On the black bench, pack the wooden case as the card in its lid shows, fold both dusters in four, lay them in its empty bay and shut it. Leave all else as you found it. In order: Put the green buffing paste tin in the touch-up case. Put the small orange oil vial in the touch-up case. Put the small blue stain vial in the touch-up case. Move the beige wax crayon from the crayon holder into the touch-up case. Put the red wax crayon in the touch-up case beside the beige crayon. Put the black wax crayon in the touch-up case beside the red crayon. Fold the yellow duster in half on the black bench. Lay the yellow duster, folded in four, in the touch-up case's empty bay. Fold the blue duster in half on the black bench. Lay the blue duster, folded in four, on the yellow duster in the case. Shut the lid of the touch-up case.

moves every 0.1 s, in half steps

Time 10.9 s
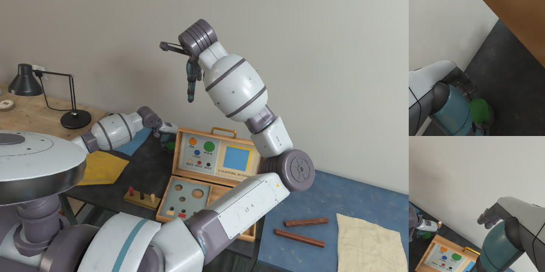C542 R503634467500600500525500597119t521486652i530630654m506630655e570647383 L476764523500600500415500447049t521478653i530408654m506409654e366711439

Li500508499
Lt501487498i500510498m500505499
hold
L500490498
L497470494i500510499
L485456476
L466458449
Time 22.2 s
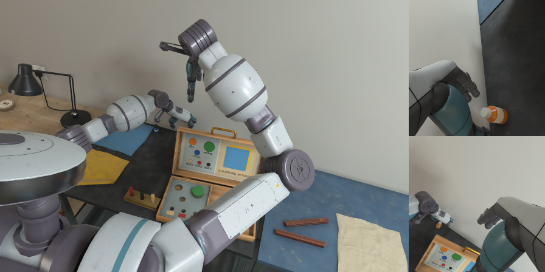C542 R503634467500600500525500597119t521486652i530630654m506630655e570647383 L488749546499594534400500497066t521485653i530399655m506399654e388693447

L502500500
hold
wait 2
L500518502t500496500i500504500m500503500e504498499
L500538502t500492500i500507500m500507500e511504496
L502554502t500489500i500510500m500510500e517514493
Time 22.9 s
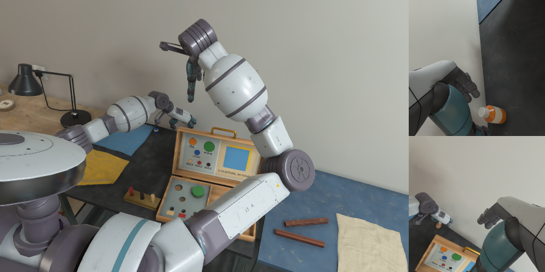C542 R503634467500600500525500597119t521486652i530630654m506630655e570646383 L488752547499594534400500497059t521482653i530402655m506402654e389693447

L502558500t500489500i500511500m500511500
L502548502t500490500i500511500m500511500
L498530502t500491500i500510500m500510500
L500512500t500497500i500505500m500505500
Lt500497500i500501500m500504500
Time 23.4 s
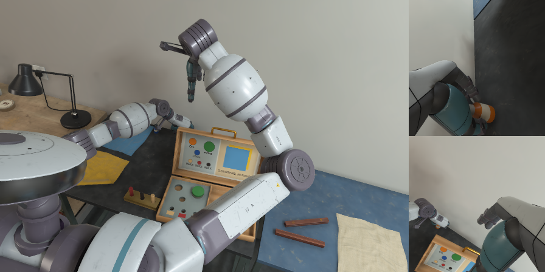C542 R503634467500600500525500597119t521486652i530630654m506630655e570646383 L488762547499594534400500497031t521468654i530416655m506417654e393696445

Lt501497499i500503499m500500499
Lt501491498i500507498m500502499
Lt502487497i500510498m500503499
Li500509498
Lt502487497i500510498m500504499
Lm500504499
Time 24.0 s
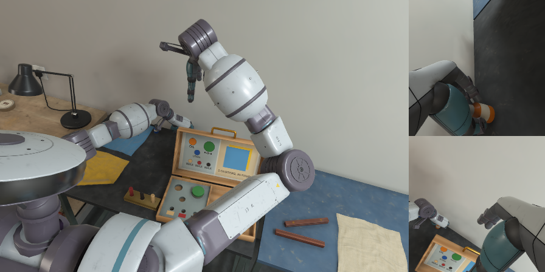C542 R503634467500600500525500597119t521486652i530630654m506630655e570647383 L488762546499594534400500497028t521467653i530418655m506419654e393697445

hold
L496492501
L489472498
L469458487
L439458469
L419472446500498500500
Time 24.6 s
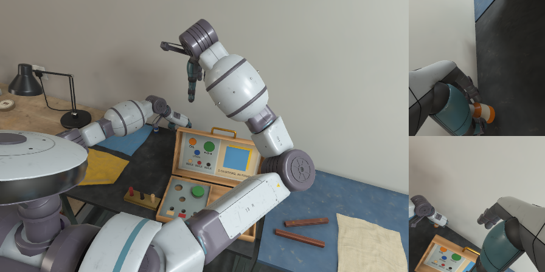C542 R504634467500600500525500597119t521486652i530630654m506630655e570646383 L483756544499594534400500497028t521467653i530418655m505419654e381697446

L419478426498496500500
L430478409498494500500e365518482
L439478401498492500500e374512479
L444478398498492498500e385510475
L446478398498492498500
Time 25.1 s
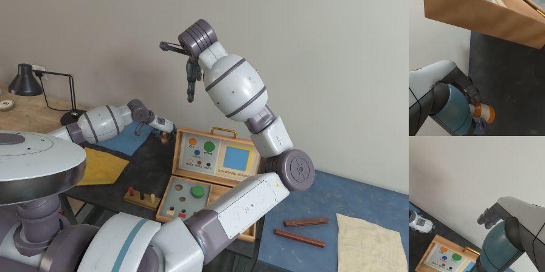C542 R503634467500600500525500597119t521486652i530630654m506630655e570647383 L465750523497594535400500491028t521467653i530418655m505419654e348702441

L446478398498492500500
L452478397498492500500
L464476393496492501500
L477474388496490501500
L498474389498490500500
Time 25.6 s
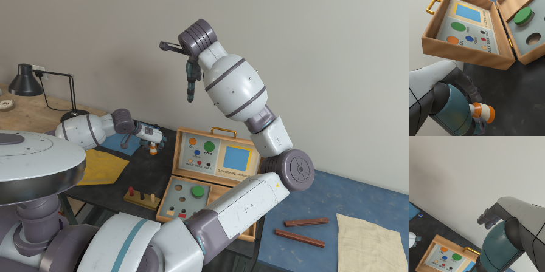C542 R503634467500600500525500597119t521486652i530630654m506630655e570647383 L455744497494594534401500483028t521467653i530418655m505419654e329705433

L518476391498490500500
L544478396498490500500e523514502
L564478407498490500500
L582482418498490500500
L592486428498490500500
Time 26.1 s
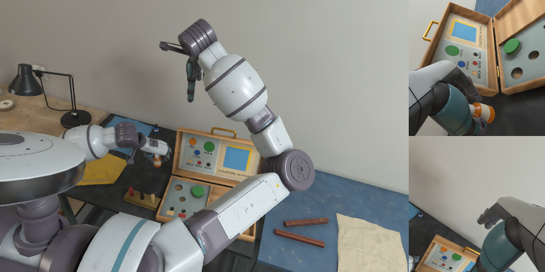C542 R503634467500600500525500597119t521486652i530630654m506630655e570646383 L466738472492594533403500475028t521467653i530418655m505419654e335709433

L595494433500490502500
L592504438500490502500
L581528444500490500500e587530500
L565554457500490500500e565536490
L544566472500492500500
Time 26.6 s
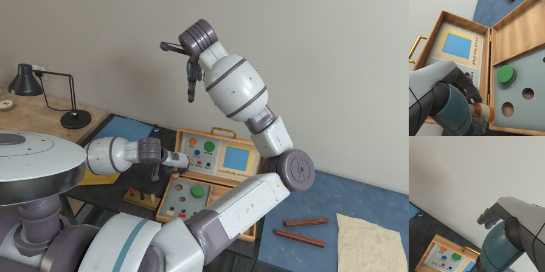C542 R503634467500600500525500597119t521486652i530630654m506630655e570647383 L487743458488594532406499466028t522467653i530418655m505419654e358717435

L522564486
L506542497502498498500
L498522500
hold
L500500498500500500500
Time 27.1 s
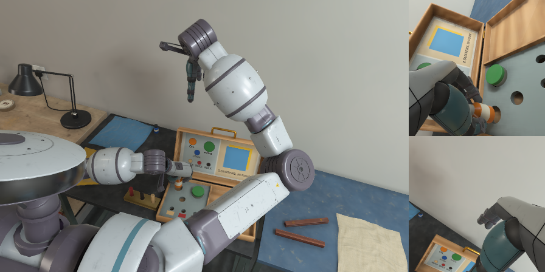C542 R503634467500600500525500597119t521486652i530630654m506630655e570647383 L489752456488594532407500464028t522467653i530418655m505419654e360722431

hold
hold
hold
L500502500
L502506498
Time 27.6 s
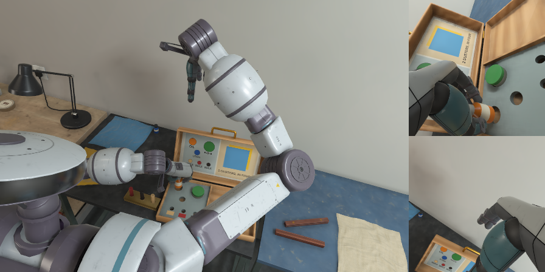C542 R503634467500600500525500597119t521486652i530630654m506630655e570647383 L490753456487594532407500463028t522467653i530418655m505419654e360722431

L501510496
L503512495
L501512496
L502512498
L500512498
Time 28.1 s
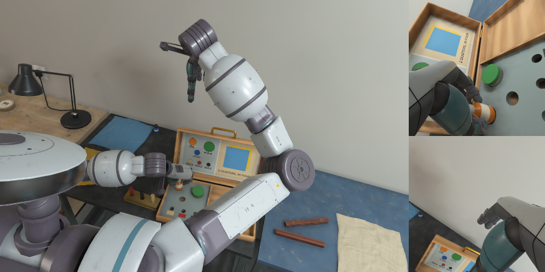C542 R503634467500600500525500597119t521486652i530630654m506630655e570647383 L490755455487594532407500463028t522467653i530418655m505419654e360724430

L500512500
L500512500
L500500500
hold
Lt503488498m501504499
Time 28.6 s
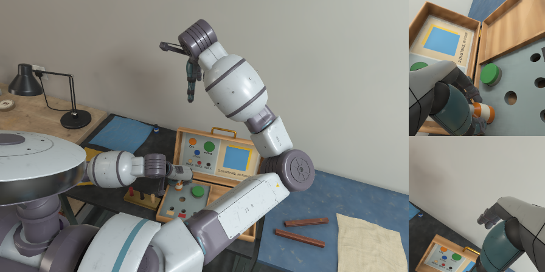C542 R503634467500600500525500597119t521486652i530630654m506630655e570647383 L490756455487594532407500463028t521467653i530418655m505419654e360724430

hold
hold
hold
L500492500t502489497i499509498m500503499
L500482500t502487497
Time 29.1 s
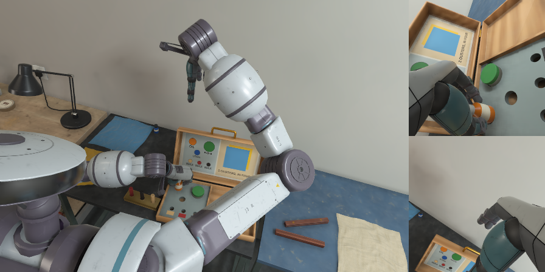C542 R503634467500600500525500597119t521486652i530630654m506630655e570647383 L490755455487594532407500463028t522467653i530418655m506419654e360724430

L500476500i499510497
L500478500500498500500
L500486500
hold
hold
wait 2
